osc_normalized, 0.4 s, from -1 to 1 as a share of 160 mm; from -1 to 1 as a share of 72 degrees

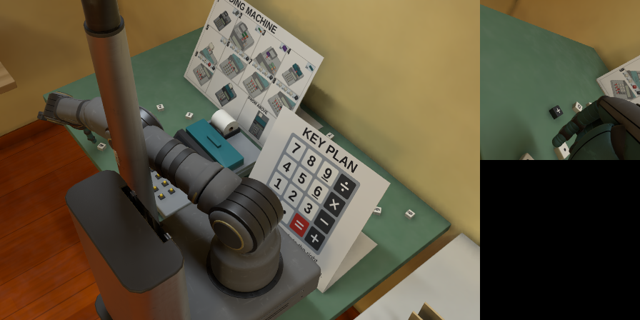R 32 597 56, 0 0 -100, 89 45 0, 16, tips 13 19 104, 13 59 105, 5 36 63. Base. Camera -295 -432 1101, 41 52 -75, 79 -61 1

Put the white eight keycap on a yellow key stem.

[0.002, 0.009, -0.159, 0.000, 0.000, 0.000, 0.60, 0.000, 0.000, 0.000, 0.000, 0.000, 0.000, 0.000, 0.000, 0.000, 0.000, 0.000, 0.000]
